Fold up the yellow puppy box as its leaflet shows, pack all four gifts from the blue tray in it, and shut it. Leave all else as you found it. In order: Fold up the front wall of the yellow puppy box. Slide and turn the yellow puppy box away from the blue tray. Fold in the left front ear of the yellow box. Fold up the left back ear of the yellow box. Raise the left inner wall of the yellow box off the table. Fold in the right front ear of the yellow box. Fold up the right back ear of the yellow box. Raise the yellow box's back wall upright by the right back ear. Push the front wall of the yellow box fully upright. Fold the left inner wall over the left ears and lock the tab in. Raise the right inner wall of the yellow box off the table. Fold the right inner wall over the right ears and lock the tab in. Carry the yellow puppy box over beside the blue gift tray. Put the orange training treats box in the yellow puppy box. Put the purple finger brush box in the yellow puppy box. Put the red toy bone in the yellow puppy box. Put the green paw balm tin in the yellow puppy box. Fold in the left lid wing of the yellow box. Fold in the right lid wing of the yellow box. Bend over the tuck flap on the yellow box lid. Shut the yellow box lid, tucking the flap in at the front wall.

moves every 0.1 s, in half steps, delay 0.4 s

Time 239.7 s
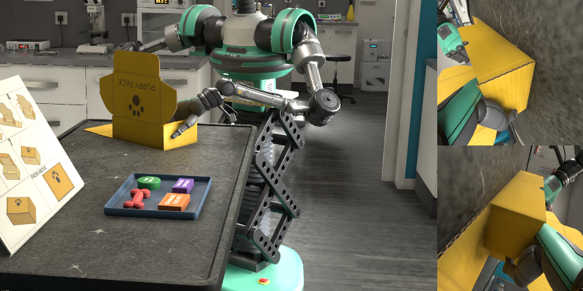C514 R425611751448544427581499441000t517536607i519550608m506545563r490543556l478542551e412572880 L465611718454552428577482438004t515463623i520443624m504445625r487447622l472445610e583596757

L500536498496514515500t500499499i500496500m500498500r500499500l500498500
Lt501499499i500496500m500498500r500498500l500497500
L502538496489514511500t501499499i500496500m500497500r500497500l500497500
L502540496489512511500t501502499i500494501m500493500r500493500l500494500
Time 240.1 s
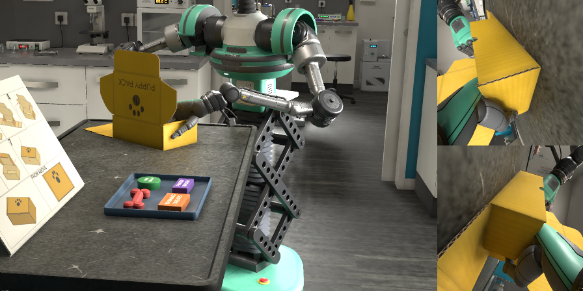C514 R425611752448544427581499441000t517536607i519550608m506545563r490543556l478542551e412572880 L465610718450553431580497440006t515466624i520446624m504445625r487446622l472445610e585598759

Lt501502500m500493500r500491500l500491500
L504540496
Li501499501l501496500
Lt500500501
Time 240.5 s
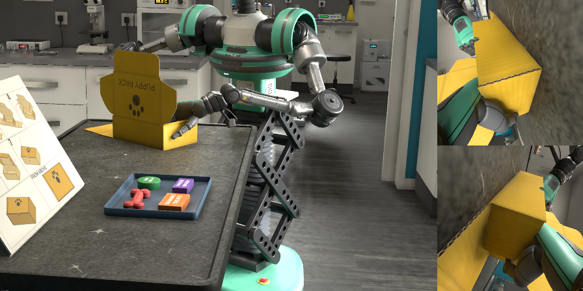C514 R425611752448544427581499441000t517536607i519550608m506545563r490543556l478542551e412572880 L464610719448552432579499439013t515469624i520440624m504442625r487443622l472442609e585598759

hold
L503534494489510509500i500504500m500504500r500506500l500506500
L505526493493510507500i500505500
L505518493495510507500i500505500m500504501r500506499l500506500
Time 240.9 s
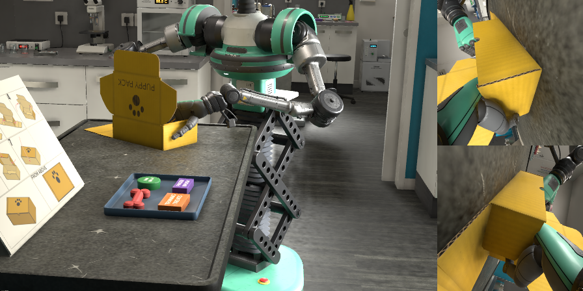C514 R425611752448544427581499441000t517536607i519550608m506545563r490543556l478542551e412572880 L464610719448553433579500439021t515472624i521436625m504436625r487435622l473433610e585598759

L505510493497508506500i500506500m500504501r500506499l500506500
L505506493i500506500m500505500r500506500l500506500
L503504492i500506500m500506500r500505500l500506500
Rt504522484i504482485 L503506494i500505500m500506500r500504500
Lt500496499i500502499m500501499r500504500l500504499
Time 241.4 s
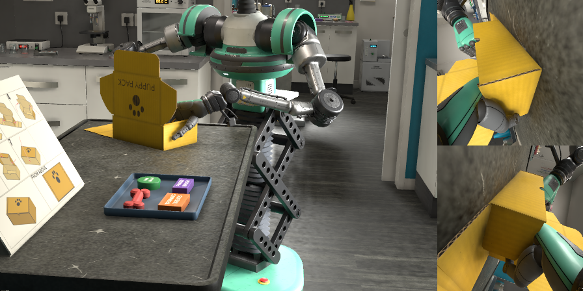C514 R425611752448544427581499441000t517536607i519550608m506545563r490543556l478542551e412572880 L464611719449555434578499438016t515472625i521441626m504440625r487441622l472439610e585597758

Lt501486496i499506497m500501498r500504500
Lt502472490i499512493m501504496
L503512494496506504500t504461482i499517490m501508496r501506497
L504518496495506507500r502507497
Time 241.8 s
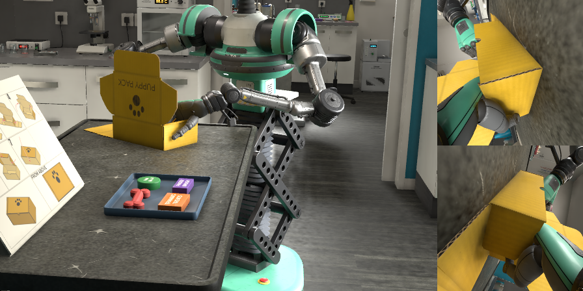C514 R425611751448544427581499442000t517536607i520550608m506545563r490543556l478542551e412572880 L465610719447554434578500437009t515472625i521448626m504447626r487448622l472447610e586597758

L504524498491506509500t504462482i498518491m500507497l501502500
L504530498489508511500r501506497e518508516
L504534498489508513500r501506497
L504538498488508514500
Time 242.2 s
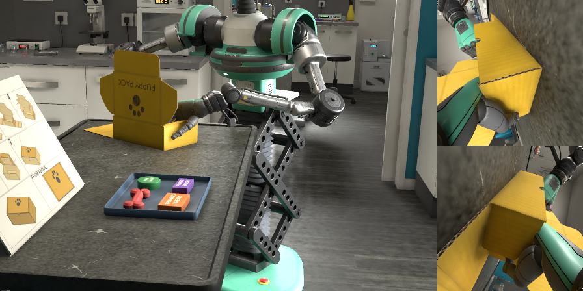C514 R425611751448544427581499442000t517536607i520550608m506545563r490543556l478542551e412572880 L465610718448553434578499438004t515469624i521450625m504449623r487450622l472449609e586597758

L504540498
hold
hold
L504540498485510512500
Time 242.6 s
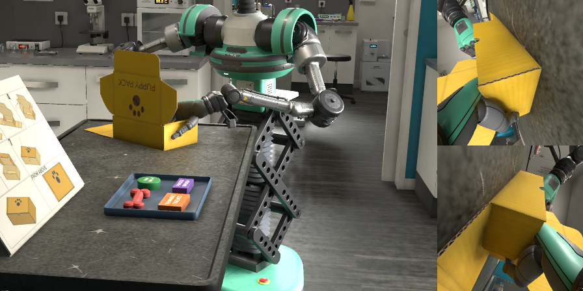C514 R425611751448544427581499441000t517536607i520550608m506545563r490543556l478542551e412572880 L465610718448552432579500438004t516468624i522450625m504449623r487450622l473451609e586598759

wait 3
L506532497491510507500t501480493i498509496m501504498r501503499
L507522495496510502500t500499500i500501500m500501500r500501500
L507512495498510502500t500501500i500499500m500499500r500499500l500499500
R495508495502500500500 L507504493498508504500t501501500i500499500m500498500r500498500l500498500
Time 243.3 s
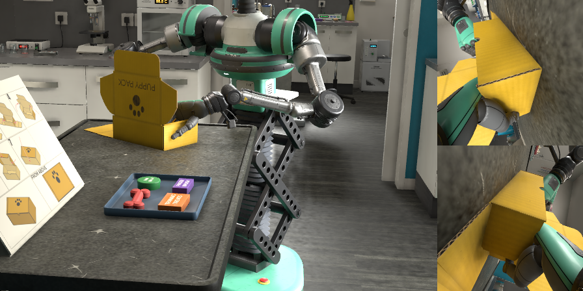C514 R425611751448544427581499442000t517536607i520550608m506545563r490543556l478542551e412572880 L464610718447551432579501439004t516468624i522450625m504449624r487449622l473451609e586598760

R497508494509500493500 L507500493498506504500t501501499i500498499m500498499r500497500l500497500
R497508494517500488500 L505498493t501502499i500499499m500498499r500497500l500497500
R496508496515500490500 Lt500504500i500490499m500491500r500490500l500491500
R496508498507500495500 Lt500501500i499489499m500490501r500489500l500488500
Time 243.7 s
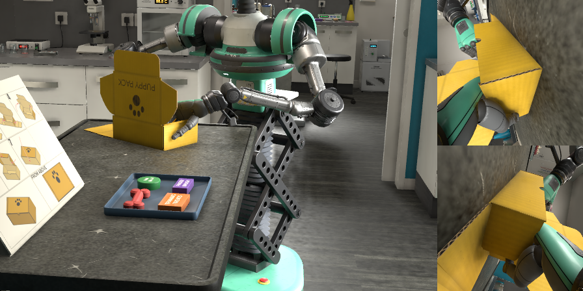C514 R425611751448545427581499442000t517536607i520550608m506545563r490543556l478542551e412572880 L465610719448555435578499437008t515470624i522447626m504447624r487447623l473450609e586597758

Lt500498500i499492500m500493501r500493499
L502502496500502502500t500497500i499498501m500498501l500493500
hold
hold
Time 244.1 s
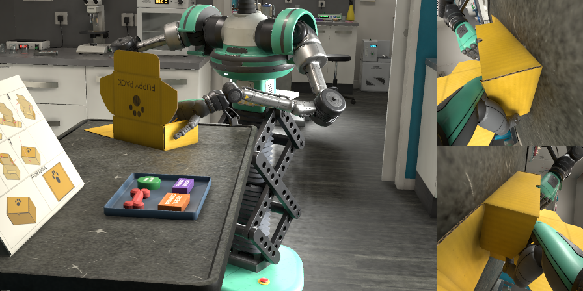C514 R425611751451552430581499442000t517536607i520550608m506545563r490543556l478542551e410567877 L466610718447554435577500436017t516473624i522441625m504441624r487440623l473443609e587596758

hold
Lt499496500i500505500m500504500r500506500l500504500
hold
Lt500499501i500506500m500505501r500506500l500504500
Lt500502500i500506500m500505500r500506500l500504500
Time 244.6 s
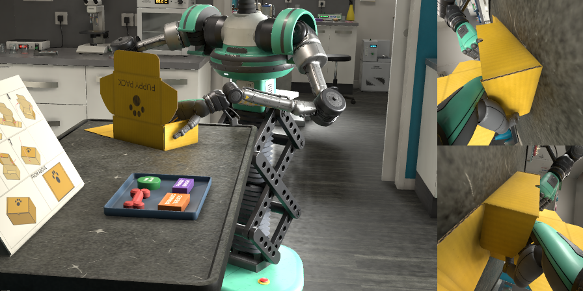C514 R425611751451553430581498442000t517536607i520550608m506545563r490543556l478542551e410566877 L466609718446554436577500436019t516470624i521436625m504437625r487436622l473434609e587596758

Li500506500m500505500r500506500l500504500
Li500506500m500506500r500506500l500504500
Lm500505500l500504500
Rt503517489i503486490 L502502496t500494499i499504498m500500499r501502499l500507500
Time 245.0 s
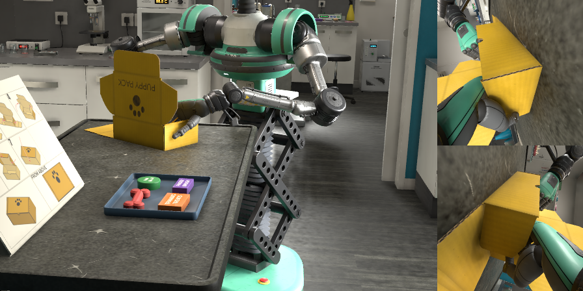C514 R425611751451553430581498442000t517536607i520550608m506545563r490543556l478542551e410566877 L466609718446554435577500436011t515469625i521443626m504442626r487444622l472439609e587596758

R502510496t501506497i501495497 Lt502480494i499510495m501503497r501505498
R505510491t500499500i500500501 Lt504468487i498516491m501506495r501506497
R509508487t500498500i500501500 Lt504465483i498519490m501509495
R511506487t500498500i499502500 Lr501507497
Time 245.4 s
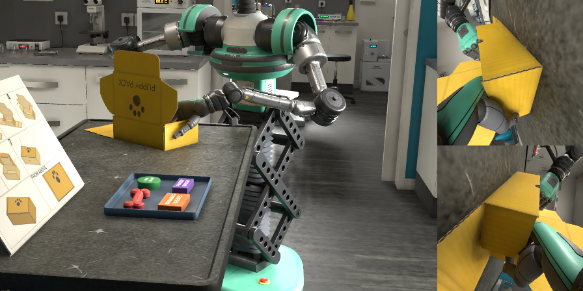C514 R425611751451553430581498442000t517536607i520550608m506545563r490543556l478542551e410566877 L466609718446554436577500436007t515470624i521448626m504447626r487448622l472445609e587596758

R512502486t501498500i500502500 Lt503465483i493519491l500502500
R513498490t501494501i499507500m500499502r500499501l500499501 Li495520490r502507497
R512480497t501491499i499513500m500499505r500499502e496490496 Li497521490m500509496r502508496
R511458505t500487499i498517499m500498509r500498506l501498505
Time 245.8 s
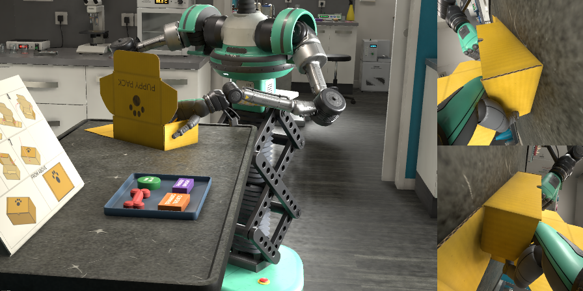C514 R426612749451553431581498442000t516534607i520551608m506545563r490543556l478542551e410567876 L465609718446554436577500436003t516466624i525449625m505448624r487448622l472449609e587596757

R510446515t498488501i498517499m500500508r500499504l501499504
R511448521502500498500t498489502i498513499m500500506r500499507l501498503
R518460516507500487500t499495500l500500504 Lm501508496r501506497
R525474505511500475500t499500499i499503500r500499503
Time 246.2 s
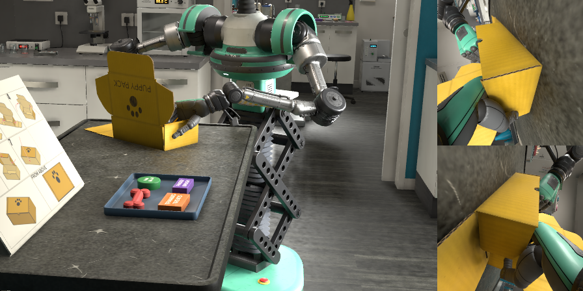C514 R429610748451553431581499442011t517526607i518561608m506544566r490542557l478541552e410568874 L466609718446555436577500436003t515466624i521448625m504448624r487448622l472451609e587596757

R532484496514498466500t500502498r500500502
R532486496516498464500r500500501l501500501
R532484496516498464500t501500500
R532484498516498464500
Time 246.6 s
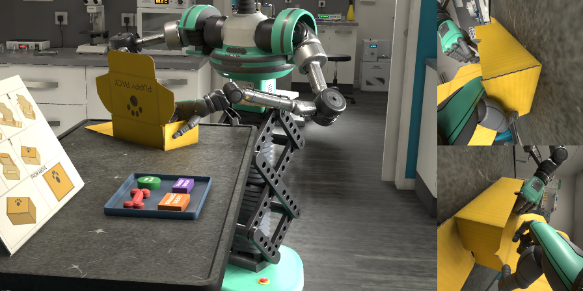C514 R432601752454557432581496441030t516515608i516577607m506544574r490540565l478539558e409562877 L466609718446555436576500436003t515466624i521448625m504448624r487449622l472451609e587596757

R530484496516498464500
R530486496516498464500
R530488496516498464500
R528492499516496466500
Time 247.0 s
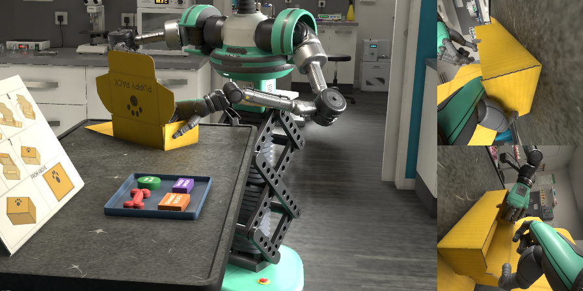C514 R439598751470573439579482441029t516517607i516577607m506544574r490540566l479539559e408558874 L466609718446555436576500436003t515466624i521448625m505448624r487449622l472451609e587596757

R522496501516490466500
R520502502514486466500e504514485 Lm500507497
R516504502514486466500
R519504504514486466500
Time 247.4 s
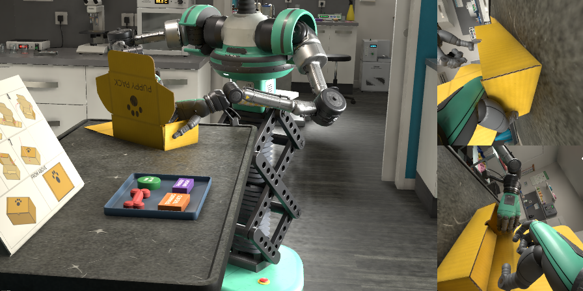C514 R445596751491585448573470439029t516516607i516577607m506544574r490540566l479539559e408557871 L466609718446555436576500436003t515466624i521448625m505448624r487449622l472451609e587596757

R519506504514484466500
R518506502512484468500
R518506502514484468500
R518510502512486468500
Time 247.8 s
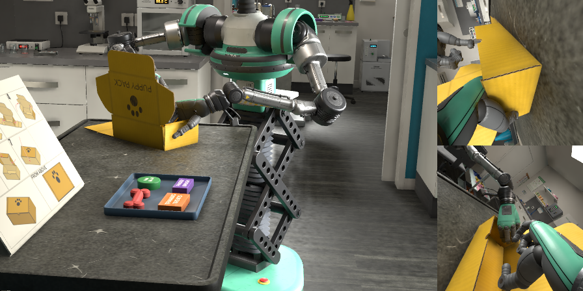C514 R451596752518589458570459442029t516516607i516577607m506544574r490540566l479539559e409562867 L466609718446555436576500436003t515466624i521448625m504448625r487449622l472451609e587595757

R514526502508492479500
R509540505503496492500
R507538507
R505526507
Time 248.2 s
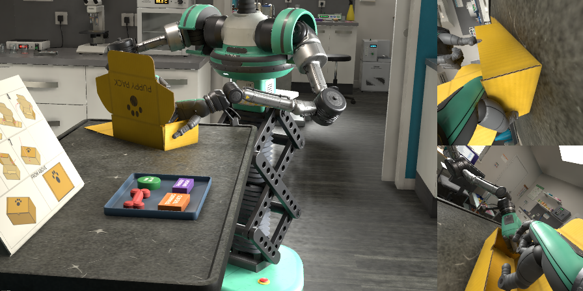C514 R455598753541586469566449445029t516516607i516577607m506544574r490540566l479539559e411568862 L466609718446555436576500436003t515466624i521448625m504448625r487449622l472451609e587595757

hold
hold
R500500500
hold
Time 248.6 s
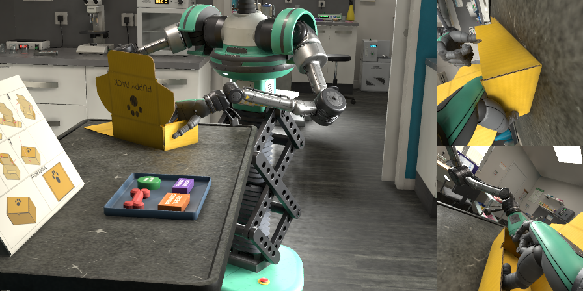C514 R457604755545584471565447445029t516516607i516577607m506544574r490540566l479539559e413572862 L466609718446555436576500436003t515466624i521448625m504448625r487449622l472451609e587595757

hold
hold
hold
R500498500
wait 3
R502498502
R504498504
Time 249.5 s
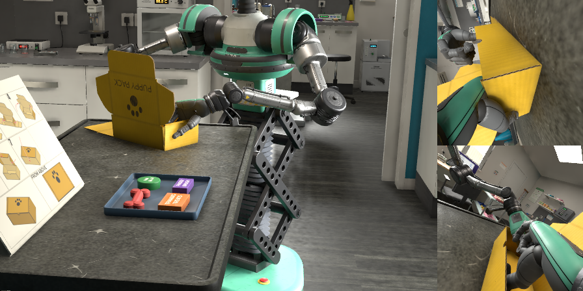C514 R457605755545585471565447445029t516516607i516577607m506544574r490540566l479539559e413572862 L466609718446555436576500436003t515466624i521448625m504448625r487449622l472451609e587595757

R504500504 Lt504465483m500506498r502507497
R504502504
hold
hold
hold
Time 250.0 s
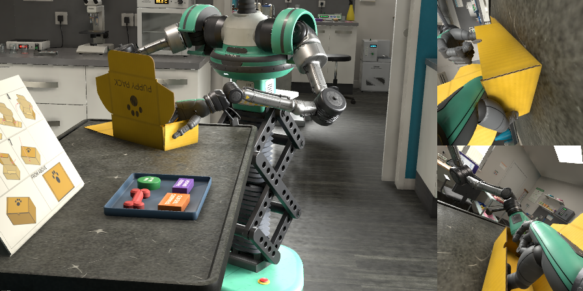C514 R458604755545585471565447445029t516516607i516577607m506544574r490540566l479539559e413572863 L466609718446555436576500436003t515466624i521448625m504448625r487449622l472451609e587595757

R502500502e496492502
R504500504
hold
hold
Rt501500499
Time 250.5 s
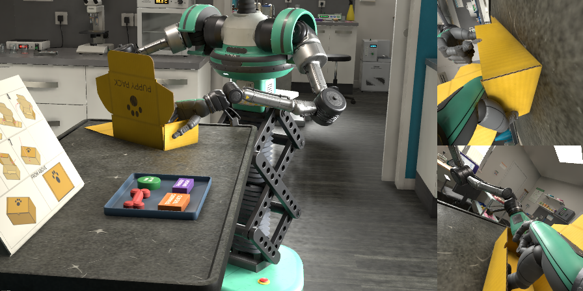C514 R458605756545584471565447445029t516516607i516577607m506544574r490540566l479539559e412571863 L466609718446555436576500435003t515466624i521448625m504448625r488448622l472451609e587595757

hold
hold
R501492492t502500500
R498484486500502500500t501502500i500497500
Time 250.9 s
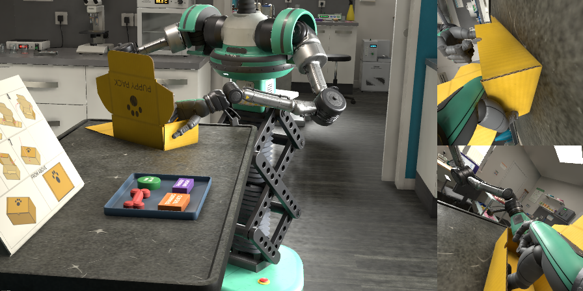C514 R459605756545585471565447445029t515516607i516577607m506544574r490540566l479539559e412571863 L466609718446555436576500435003t515466624i521448625m504448625r488448622l472451609e587595757

R490464485499504506500t501505500i501492500
R478450488495504513500t500505500i500495500
R469460494491506523500t500504500i500495500
R465482496487508530500i500496500
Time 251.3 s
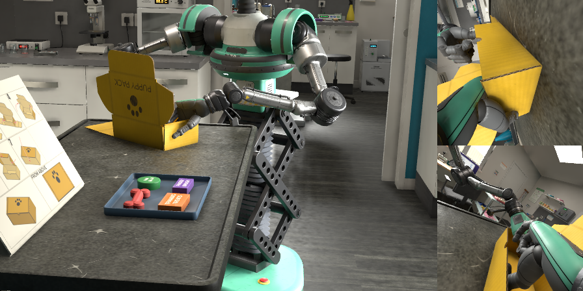C514 R459604755545584471565447445028t516517607i516577607m506544574r490540566l479539559e412570862 L466609718446555436576500435003t515466624i521448625m504448625r488448622l472451609e587595757

R463496496486510534500
R463500494486508536500t500502500
R463500494486508536500t500500499i500498500
R463502494488510536500t501506498i501493498m500500498r500500498l500500499e492470517
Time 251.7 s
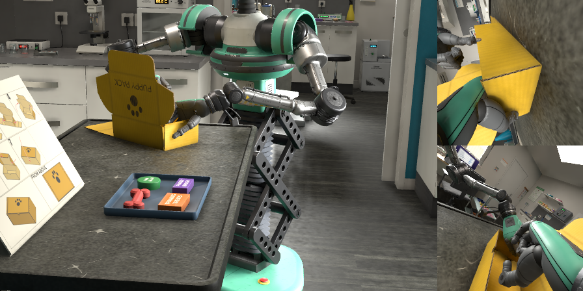C514 R454597753535588466568452445019t516522607i517570608m506544574r490540566l479539559e410565864 L466609718446555436576500435003t515466624i521448625m504448625r488448622l472451609e587595757

R463502496486510536500t501501500i500499500m500500501r500499500l500500501
R463500496486510536500t501505499i501496498m500500499r500500499l500500499
R463502496486508536500t500499501i499504501m500500501r500500501l500500501
R463500494486508536500
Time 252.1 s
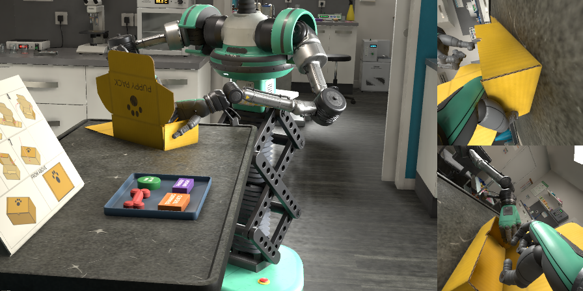C514 R446596752514589457575462445016t516524606i517567608m506544574r490540566l479539559e409562866 L466609718446555436576500435003t515466624i521448625m504448625r488448622l472451609e587595757

R461502495486510536500
R461504495486510536500
R461502497486510536500
R463506496488508536500
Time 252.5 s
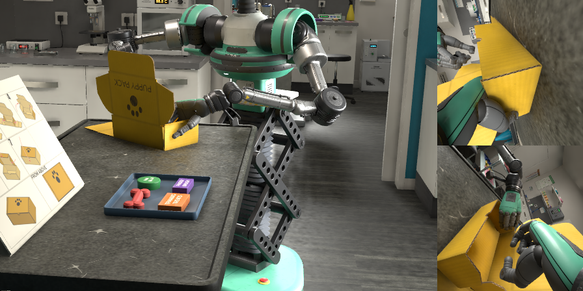C514 R437597751486584448579478443012t517527606i518565607m506544574r490540566l478539559e408557870 L466609718446555436576500435003t515466624i521448625m504448625r488448622l472451609e587595757

R467520496490508531500t500503499i500497499m500500499r500500499l501500499
R473536495491506523500t500502500i500498500m500500501r500501500l501500500
R485544496493504513500t500504500i500495500m500500501r500501500
R494542499t500503500r500500501
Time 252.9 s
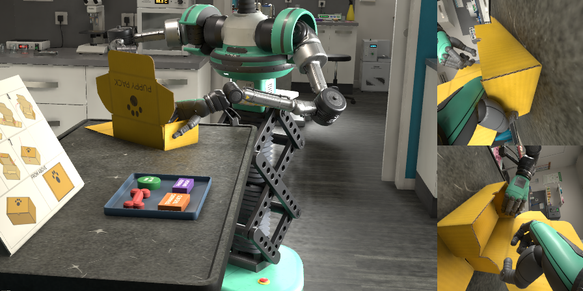C514 R428597750463573442579492440014t517526606i517568608m506544574r490540566l478539560e408556873 L466609718446555436576500435003t515466624i521448625m504448625r488448622l472451609e587595757

R500536498t500503500i500495500
R500530500t500502500i500495500 Li499520490r501506497
R500520500t500502500i500495500
R500512500t500503500i500495500r500500499
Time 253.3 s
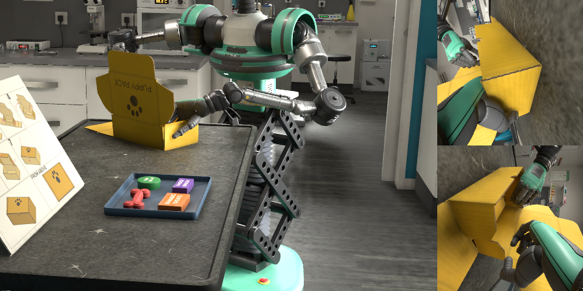C514 R424602749452564440578499437010t517529606i517565608m506544574r490541566l479539560e408559873 L466609718446555436576500435003t515466624i521448625m504448625r488448622l472451609e587595757

Rt500503500i500495500
Rt501503500i501495500
Rt501503500i501495500
Rt500501499i500498499
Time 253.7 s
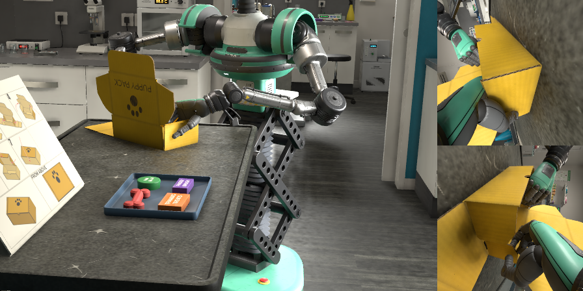C514 R424608749452563440578499437003t517533606i518558608m506544574r490540567l479539560e409562873 L466609718446555436576500435003t515466624i520448625m504448625r488448622l472451609e587595757

Rt501507495i502493494m500500497r500500498l500500498
Rt502514491i503488490r500500497
R502502502500500502500t501512493i501490493m500500497r500500497l501500497
R507506505498500502500i501490493m500500497r500500497
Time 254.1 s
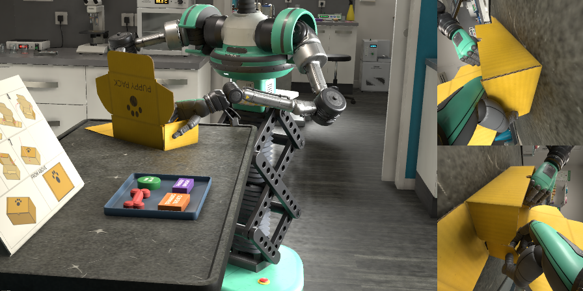C514 R424609749452563440578499437000t518536607i519552608m506544575r490540566l479539560e409562873 L466609718446555436576500436003t515466624i520448625m504448625r488448622l472451609e587595757

R507508505m500500497r500500497l501500497
R505506505t502507496i501494496m500500497r500500497
R502504502t502506496i501495496m500500497r500500497l500500498
Rt502508495i502493495m500500497r500500497l500500498
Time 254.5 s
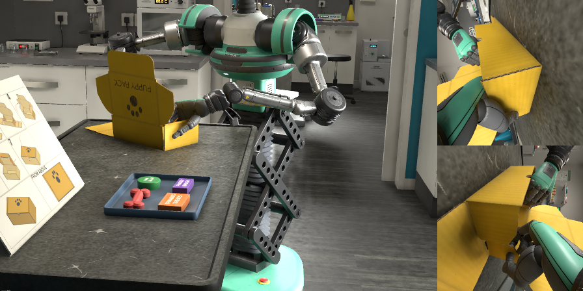C514 R424609749451563440578500437000t517537605i520551606m506544572r490540563l479539557e409562873 L466609718446555436576500435003t515466624i520448625m504448625r488448622l472451609e587595757

R502502500t502510494i502491494m500500497l500500498
Rt502512493i502489493m500500497r500501498l500501498
Rt503514492i503488492m500500497
R502504502t503517489i503485489m500501498l500501499
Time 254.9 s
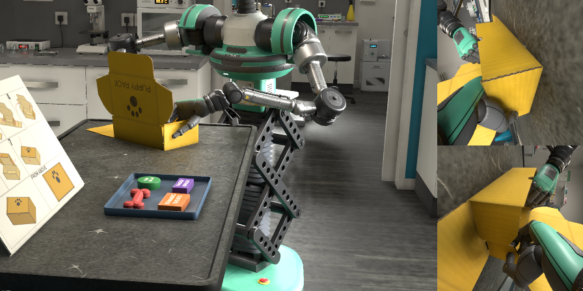C514 R425610750451562439578500437000t517537605i519551607m507544568r490540560l479539554e409563874 L466610718446555436576500435003t515466624i520448625m504448625r488448622l472451609e587595757

R504506504r499501499l500501499
R505508505t503520488i504483488
R507512505r499502499l500501499
R505512505
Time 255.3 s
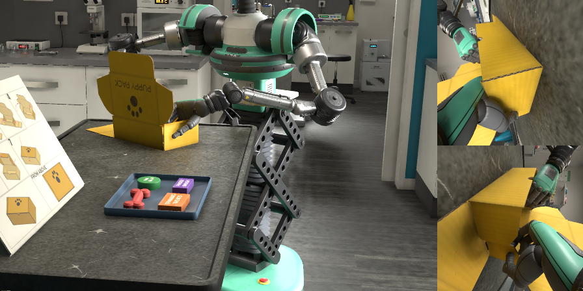C514 R425610750451562439578500437000t517537605i519551607m507544563r491541557l479540552e409563874 L466610718446555436576500435003t515466624i520448625m504448625r488448622l472451609e587595757

R504512504500500500500
hold
hold
hold
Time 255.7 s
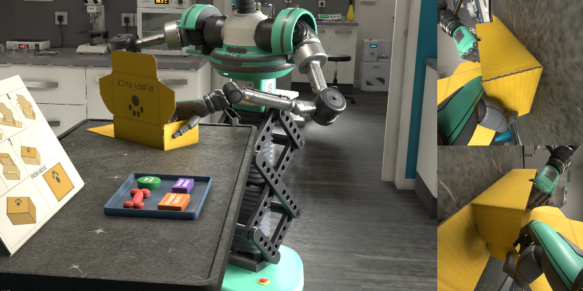C514 R426610751451562439578499437000t517537606i519551607m507545563r490542556l478542551e409564874 L466610718446555436576500435003t515466624i520448625m504448625r488448622l472451609e587595757

L500506498496498502500t504468485i499518492m501505497r500506497
L500512498495500505500t504470487i499516493
L500518500495500507500t504471488i499514494m500504498r501505498
L502524500495500505500t503472488i496509496
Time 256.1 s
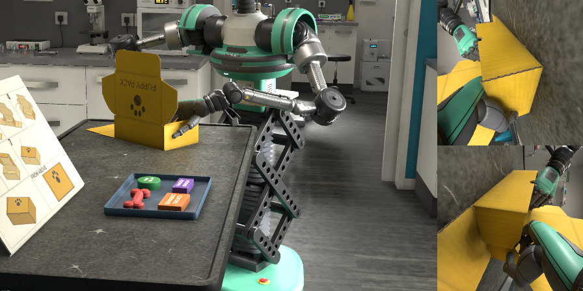C514 R426611751451562438578499437000t517537606i519551607m507545563r490543556l478542551e409564875 L466610718446555436576500435003t515466624i520448625m504448625r488448622l472451609e587595757

L502532500493500505500t502472488i494506497m500503499
L502536500491500505500t503473489i496514493m501506496
L502536500t503474490m501506497r501505498
Ri504482486
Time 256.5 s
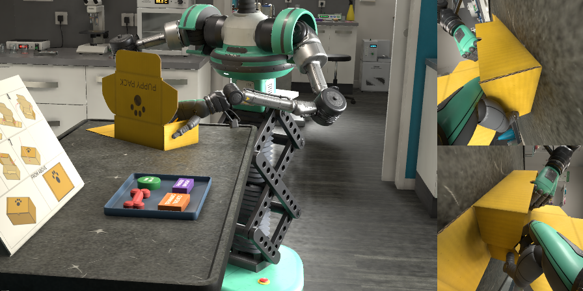C514 R426611751451562438578499437000t517537606i519551608m507545563r490543556l478542551e409564875 L465609718444552435576501436004t516467624i525449626m504448625r487448622l472451609e587596758

L500536500491502509500i500514494
L500534498t504475490
hold
Lt502487496i500507497m500503498r500502499
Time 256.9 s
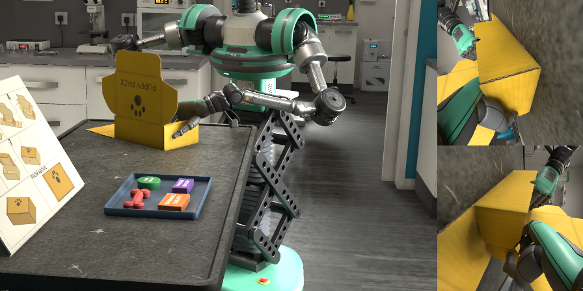C514 R426611751451562438578499437000t517537606i519551608m507545563r490543556l478542551e409564875 L466610718446553435577500436004t514467624i519448625m504447625r487447622l472451609e587596758

Lt500500501i499500500m500501500r500501500
Lt500501500i499499500m500499500r500499500l500499500
Lt500501500i499498500m500498500r500498500l500498500
L502534498t500501499i500498500m500497500r500497500l500497500
Lt500502500i500498500m500497500r500497500l500496500
Lt501506500i500490500m500491500r501492499l500490500
Lt501504500i501491500r501492499l500488500
